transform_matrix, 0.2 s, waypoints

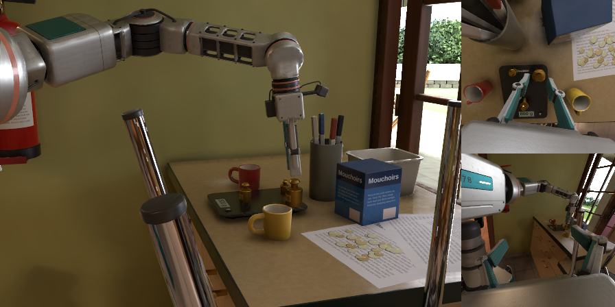R 466 -66 272, -39 92 -7, 85 39 37, 144. L 525 737 117, 10 9 -99, 52 -85 -3, 43. Camera 970 -325 421, -49 84 -23, 86 50 0
right matrix: -0.365 0.846 -0.390 0.466 -0.084 0.387 0.918 -0.066 0.927 0.368 -0.070 0.272; gripper: 0.144
left matrix: 0.847 0.523 0.096 0.525 0.516 -0.852 0.088 0.737 0.128 -0.025 -0.992 0.117; gripper: 0.043

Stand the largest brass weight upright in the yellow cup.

right matrix: -0.364 0.845 -0.391 0.467 -0.085 0.387 0.918 -0.067 0.927 0.368 -0.069 0.272
left matrix: 0.852 0.522 0.044 0.527 0.521 -0.853 0.031 0.735 0.053 -0.004 -0.999 0.090
